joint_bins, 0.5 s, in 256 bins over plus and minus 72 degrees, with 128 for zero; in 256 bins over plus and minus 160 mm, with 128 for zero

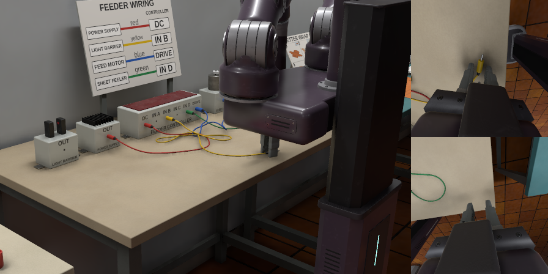R joints 71 62 15 50 0 52 -71, 233 -701 105, 1 0 -100, -1 -100 0, 28. L joints -66 58 17 91 -1 14 -44, 222 -175 12, 0 0 -100, -94 35 0, 28. Torso joints 822. Base. Camera -628 1194 613, 59 -74 -33, -78 -63 2

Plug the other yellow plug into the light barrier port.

128 128 128 128 128 128 128 77 128 127 128 129 128 128 127 0 128 128 128 128
